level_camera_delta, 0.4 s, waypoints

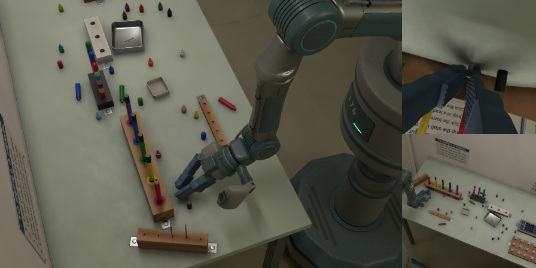R -61 1196 617, -78 56 -27, 33 0 -94, 5. Base. Camera 1217, -1 83 55, 100 1 0

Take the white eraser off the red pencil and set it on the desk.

R500500500500500500511 B500500500
